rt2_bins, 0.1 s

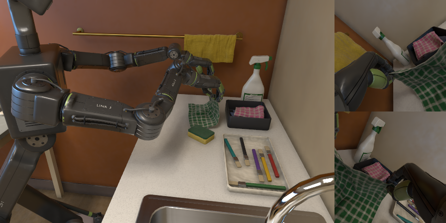R 689 -56 1053, 41 3 -91, 90 -16 40, 0, tips 15 46 121, 20 57 125, 4 55 124, -12 52 122, -27 54 109. L 763 150 1056, 42 -6 -91, -85 34 -41, 0, tips 15 -44 123, 21 -56 125, 5 -46 123, -13 -48 121, -27 -49 109. Base. Camera 205 -915 1483, 27 85 -46, 95 -30 0

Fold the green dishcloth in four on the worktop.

0 127 128 127 126 129 126 255 128 128 128 128 128 128 128 128 128 128 128 128 128 128 128 127 128 127 127 129 128 255 128 128 128 128 128 128 128 128 128 128 128 128 128 128 128 128 128 128
